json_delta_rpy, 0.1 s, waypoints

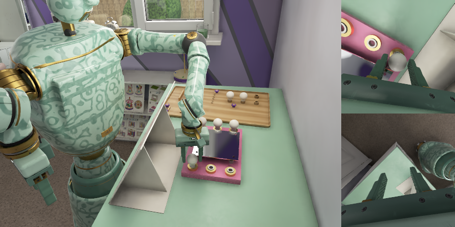R 395 -373 281, 0 0 -100, -99 17 0, 53. L 510 66 75, 0 -2 -100, -81 -59 1, 47. Base. Camera 855 -509 700, -50 68 -54, 83 56 -7

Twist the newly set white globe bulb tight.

{"right": {"position": {"x": 0.0, "y": -0.1, "z": -0.2}}, "left": {"position": {"x": -0.1, "y": 0.3, "z": -0.1}, "rotation": {"roll": 0.0, "pitch": 0.3, "yaw": 28.4}}, "base": {"forward": 0.1, "left": -0.3, "turn_left": 0.0}}
